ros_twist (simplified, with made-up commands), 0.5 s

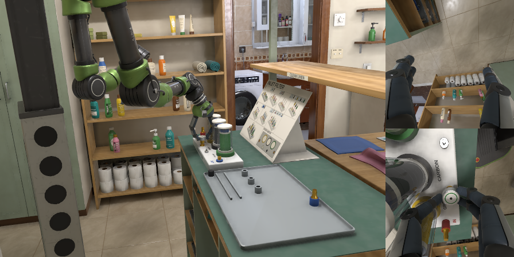R 492 52 934, -5 3 -100, -94 33 6, 24, tips 0 -20 145, 12 21 146, -12 20 146. L 344 462 1051, 17 10 -98, -78 62 -7, 126, tips 0 75 145, 12 -74 147, -12 -74 147. Base. Camera -161 -1171 1345, 43 86 -26, 89 -46 -5

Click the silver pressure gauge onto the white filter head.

right_twist: {linear: {x: -0.002, y: 0.000, z: -0.022}, angular: {x: 0.00, y: 0.00, z: 0.00}}
right_gripper: {position: 0.009}
right_thumb: {thumb_x: 0.000, thumb_y: 0.000, thumb_z: 0.000}
right_index: {index_x: 0.000, index_y: 0.000, index_z: 0.000}
right_middle: {middle_x: 0.000, middle_y: 0.000, middle_z: 0.000}
left_twist: {linear: {x: 0.000, y: 0.000, z: 0.000}, angular: {x: 0.00, y: 0.00, z: 0.00}}
left_gripper: {position: 0.126}
left_thumb: {thumb_x: 0.000, thumb_y: 0.000, thumb_z: 0.000}
left_index: {index_x: 0.000, index_y: 0.000, index_z: 0.000}
left_middle: {middle_x: 0.000, middle_y: 0.000, middle_z: 0.000}
cmd_vel: {linear: {x: 0.000, y: 0.000}, angular: {z: 0.000}}
